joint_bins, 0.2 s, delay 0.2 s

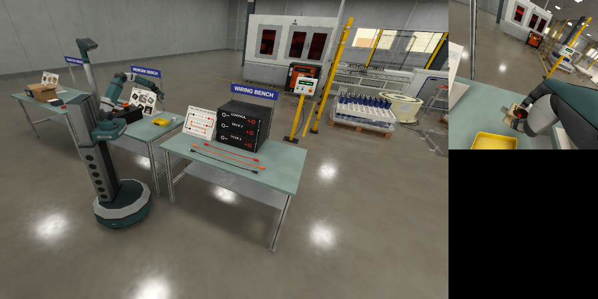R joints -59 32 85 23 26, 386 596 1077, -18 22 -96, 79 62 0, 13, tips 15 26 124, 16 62 126, 7 45 63. Torso joints 651. Base. Camera 858 -1598 1804, 11 84 -53, 99 -9 6

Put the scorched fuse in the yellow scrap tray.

128 138 141 105 128 0 130 126 129 127 130 129 128 128 128 128 128 128 128
